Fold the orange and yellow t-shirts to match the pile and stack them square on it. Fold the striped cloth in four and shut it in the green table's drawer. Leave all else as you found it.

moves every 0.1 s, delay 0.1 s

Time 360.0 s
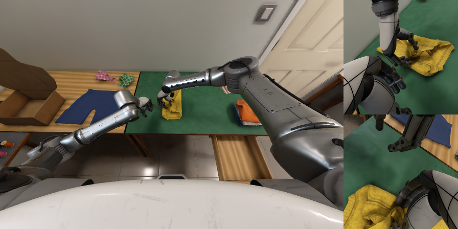C555 R487662381531595495406531514038t514524634i525578636m506578636r489578631e558565336 L457651356500600492459493409037t514476634i524423635m507423635r489423631e379613281 E500556

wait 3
R498498499500501501500
R493498500500502502500
R491496500501503503500 L501499499501501500500
R493493499501505504500
R496487498501507505500
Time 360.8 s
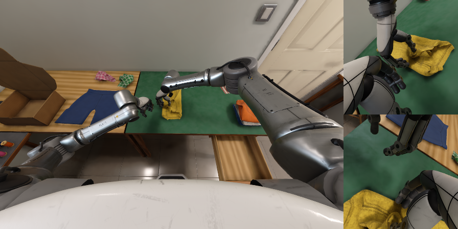C555 R484662381528596495406528517037t514524634i525577635m506577635r489578631e557565336 L457651356501600493459493409037t514476634i524423635m507423635r489423631e379613281 E500556

R498482497501509505500 L502499498
R501481496502510505500e514486502
R502484494502512504500 L502500499
R506488491501514504500 L503500499
R511492489501516504500 L505500499500499500500
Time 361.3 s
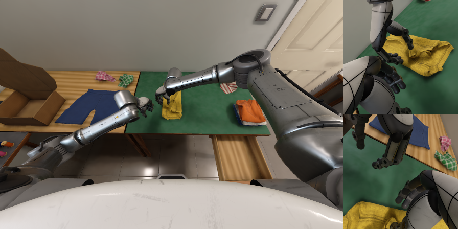C555 R482654380520598493408521535037t514524634i525577635m506577635r489578631e564559337 L457651356501600493459494409037t514476634i524423635m507423635r489423631e379613281 E500556

R518494486501517504500 L508499499
R522495484501518503500 L510499499
R524496483501518503500 L510500499
R525498483501518503500 L511500499500499501500
R523499485501517503500 L512500499
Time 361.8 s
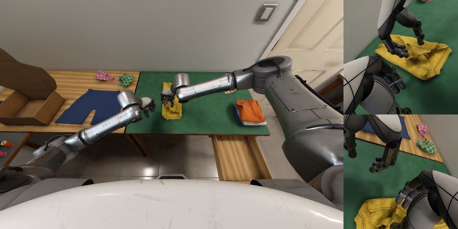C555 R491651373511599491422514561037t514524634i525577635m506577635r489578631e580562333 L461652356501600492459493409037t514476634i524423635m507423635r489423631e382615282 E500556

R521500486500515503500 L513501499500499500500
R518501488500513502500 L514502500
R516502488500512501500 L516503501
R515503489500511501500e513509491 L518503502e515502512
R514504490501510501500 L520503502499499500500
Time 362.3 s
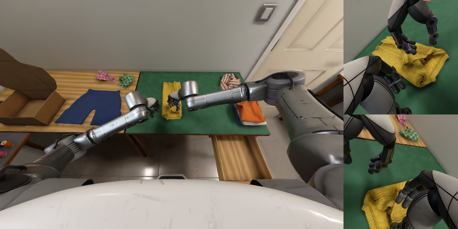C555 R500651367504599490439511579037t514524634i525577635m506577635r489578631e594570326 L468653357500600492461493408037t514476634i524423635m507423635r489423631e388618285 E500556

R513505490501510500500 L520503503
R512505491500509500500 L520504503
R511505492500509501500 L520503503
R510505493500508501500 L520503502
R508506493501507500500 L518503502500500501500
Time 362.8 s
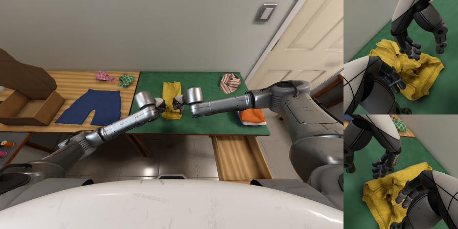C555 R506654363501600490454509588037t514524634i525577635m506577635r489578631e600576321 L478655359500600491461492408037t514476634i524423635m507423635r489423631e396620290 E500556

R507505494501506500500 L515503502
R504503496500504500500 L511501501
R502501497 L505500500
hold
hold
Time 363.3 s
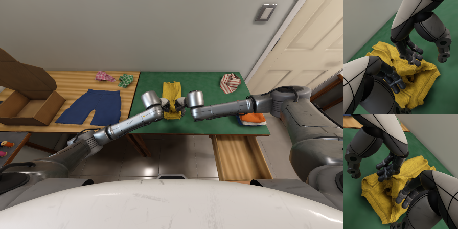C555 R509656361500600490460509591037t514524634i525577635m506577635r489578631e602579318 L484656360499600491462491408037t514476634i524423635m507423635r489423631e402621292 E500556

hold
hold
hold
R499499500
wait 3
R499504498 L501503499500499500500
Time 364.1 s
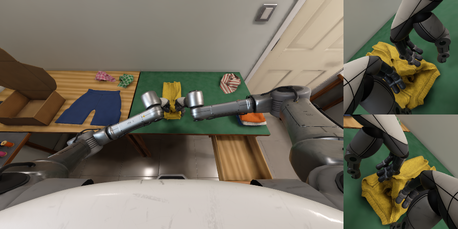C555 R509656361500600490460509591037t514524634i525577635m506577635r489578631e602579318 L484656360500600491462491408037t514476634i524423635m507423635r489423631e402621292 E500556

R499509498 L501508499
R499513498 L501513498
R500514498501500500500 L501514499
R500515498 L501515499
R500515499e496508498 L500515499
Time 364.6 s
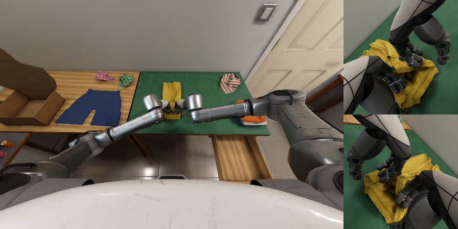C555 R508662361500600491460509591037t514524634i525577635m506577635r489578631e601583317 L484662360500600491462491408037t514476634i524423635m507423635r489423631e403622291 E500556

R500514499 L499514499
R500511499 L499511500
R500506499 L500506500
hold
hold
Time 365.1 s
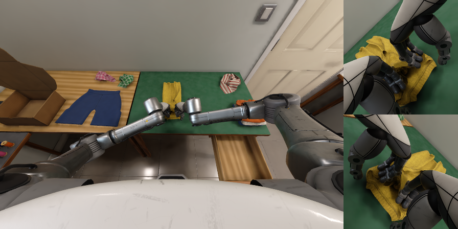C555 R508668361500600491460508591036t514524634i525577635m506577635r489578631e599587316 L484668360500600491462491408037t514476634i524423635m507423635r489423631e404624289 E500556

R500500499m500501500
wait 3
Rm501501500 L499500499
R500500499 L499501499
R500501499 L500502499
L500502498
Rm500501501 L500502498
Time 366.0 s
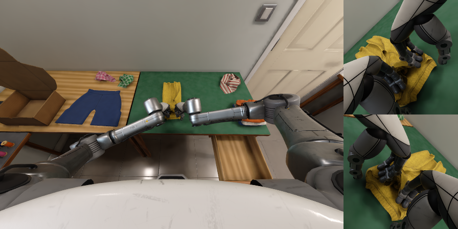C555 R508668361500600491460508591037t514524634i525577635m507577635r489578631e599587316 L484668360500600491462491408037t514476634i524423635m507423635r489423631e404624289 E500556

hold
L500502499
R500501499
Rm499501501 Li501500501m499500501
Lm499499501
hold
Rm500502501
R500501497 L499502497i500499500m500499501
R500501494 L499502493
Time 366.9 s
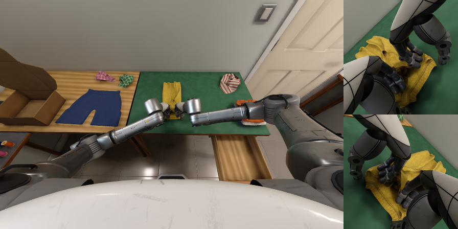C555 R508668361500600491460508591037t514524634i525577635m506577635r489578631e599587316 L484668360500600491462492408036t514476634i525424636m506424635r489423631e404624289 E500556

R500500490 L500501489499500500500i500499500
R500500487 L500501487
R500501485 L500501485
R500501484 L500501484m501499500
R500501483499500500500m501500500 L500501483
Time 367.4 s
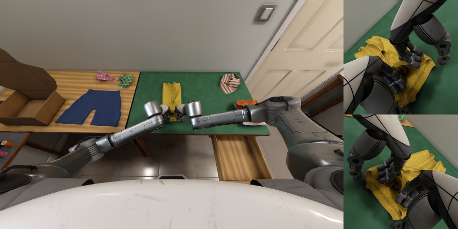C555 R508668356500600492460508591037t514524634i525577635m506578636r489578631e600589315 L484668355500600491462492408037t514476634i525423636m506423636r489423631e403626286 E500556

R500500482m501499500 L500501482
R500500481 L499500481i500500499
R500500480m500499500 L499500481
R500500480 L500500481
R500500480 L500501480m499501500
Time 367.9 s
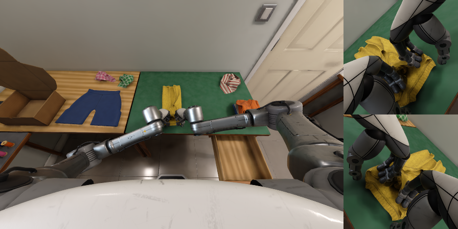C555 R508668347500600491460508591037t514524634i525577635m507578636r489578631e603591312 L484668346500600491462492408037t514476634i525423635m507422635r489423631e401628280 E500556

R500500480 L500501480499500500500
R500500480 L500501481i500500501
R500500481m499499500 L500501481
R500500482 L500501481m500500501
R500500482 L500500482i500501500
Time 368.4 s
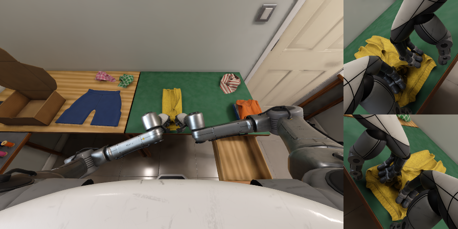C555 R509668338500600491460508591037t514524634i525577635m506577635r489578631e605595308 L485668337500600491462492408037t514476634i525423636m506423635r489423631e400630274 E500556

R500500483 L500501483
R500500484 L500501484
R500500486 L500500485m501500500
R500500487m501500500 L500500486
R500500488 L500501488
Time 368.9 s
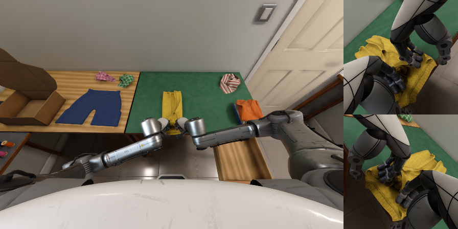C555 R509668331500600491460508591037t514524634i525577635m506577635r489578631e606598305 L485668330500600491463491408037t514476634i525423636m507423636r489423631e399632269 E500556

R500500491 L500501491
hold
hold
hold
Lm499500500
R500500499t500498500i500502500m500502500r500502500 Lt500501500i500498500m499498500r500498500
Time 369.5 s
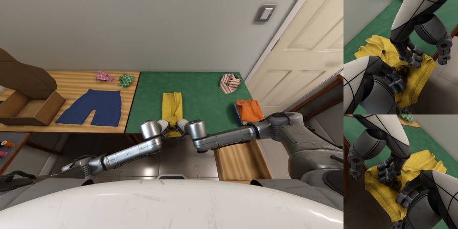C555 R509668328500600491460508591037t514524634i525577635m507577635r489578631e606599304 L485668327500600490463491408037t514476634i525423636m507423635r489423631e399633267 E500556

R500500498502500501500t499495500i500505500m500506500r500505500 L500501498502500499500t499505500i500493499m499494500r500494500
R501500497504501502500t499494500i500506500m499508500r500506500 L499501497504499497500t499506500i500491500m500492501r500494500
R501501496506501504500m499508500 L498501496506499496500i500492500m500492501
R502501495507501505500m500506500 L498501496508499496500i500495500m500493501r500498500
R502501495508501505500 L498501495509499496500i500497500
R502501495509501505500 L499502495509499495500i500501500
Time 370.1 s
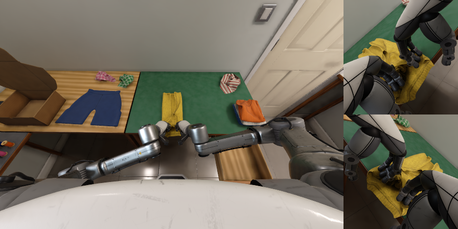C555 R509668327495600498461500592050t513518634i525583635m506586635r489584631e609602299 L485668326505600498463500407051t513482634i525414635m506415635r489416631e397634261 E500556

R501502496510501505500m500499500e507511481 L499502496510499494500i500503500
R501502496511502506500m500497500e506512480 L498502497511499494500m501500500
R501503497511502506500 L498502497512498494500m501501500
R501503497511502506500 L499503498512498495500m500503500
R501503497511502505500 L500503498512499495500
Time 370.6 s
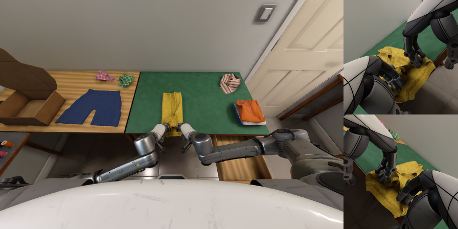C555 R509669326486598516464480591050t513518634i525584635m506585635r489584631e612608289 L484669326513598516466519408051t513482634i525416635m507413636r489416631e395635248 E500556

R501503497511502505500 L500503498511499495500
R500504498511502505500 L500503497511499495500e504502473
R500504498510502505500 L500503498511498495500
R500504498509502505500 L500504499510499495500
R500503498509501504500 L500504499509499496500
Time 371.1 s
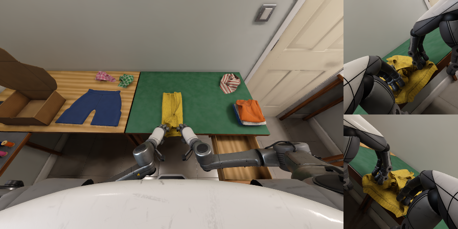C555 R510670326478591535471459586050t513518634i525584635m506584635r489584631e613615277 L485671326521591536471541413050t513482634i525416635m506416636r489416631e398637231 E500556

R500503498508501503500e498506493 L501503498508499496500
R500502498506501503500 L501503498506499497500
R499501499
R499500499502500501500
hold
